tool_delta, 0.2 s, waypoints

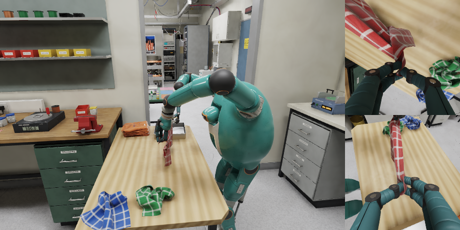R -13 438 1231, -23 79 -56, -97 -12 23, 0, tips 0 -1 141, 12 6 145, -12 3 144. L -72 461 952, -25 95 19, 42 28 -86, 0, tips 0 3 141, 12 -7 145, -12 -4 145. Base. Camera 668, -1 32 95, 100 2 0

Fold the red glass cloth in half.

R505516486498498492500t500520487i500479489m500482491 L503493483502496502500t500480487i500521489m500518490 B500500500
